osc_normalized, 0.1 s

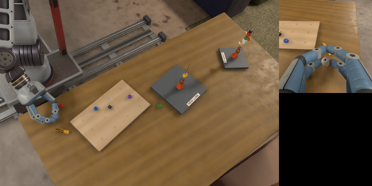R 723 -73 45, 79 22 -58, 26 -96 0, 0, tips 18 -4 146, 18 8 146, -18 16 146, -18 -17 147. Camera 1207 -160 1011, -35 37 -86, 58 81 11

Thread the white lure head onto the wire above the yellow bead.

[0.018, 0.090, 0.068, 0.000, 0.000, 0.000, 1.00, 0.000, 0.000, 0.000, 0.000, 0.000, 0.000, 0.000, 0.000, 0.000, 0.000, 0.000, 0.000]
